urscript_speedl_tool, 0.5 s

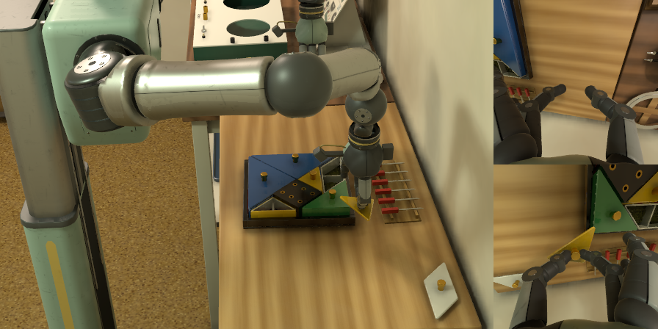R 190 932 1281, 1 99 13, -3 -13 99, 9, tips 0 -15 144, 23 78 145, 0 12 146, -23 81 143. L 123 882 1738, 0 99 -16, 1 16 99, 29, tips 0 24 145, 23 -103 129, 0 -23 146, -23 -97 134. Camera 1036, -2 55 84, 100 4 0

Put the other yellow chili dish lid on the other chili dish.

speedl(in_tool([0.224, 0.094, 0.012, 0.00, 0.16, -1.31]), a=5) # right
rq_move(255) # right
set_thumb([0.000, 0.000, 0.000]) # right
set_index([0.000, 0.000, 0.000]) # right
set_middle([0.000, 0.000, 0.000]) # right
set_ring([0.000, -0.007, 0.005]) # right
speedl(in_tool([0.000, 0.000, 0.000, 0.00, 0.00, 0.00]), a=5) # left
rq_move(195) # left
set_thumb([0.000, 0.000, 0.000]) # left
set_index([0.000, 0.000, 0.000]) # left
set_middle([0.000, 0.000, 0.000]) # left
set_ring([0.000, 0.000, 0.000]) # left
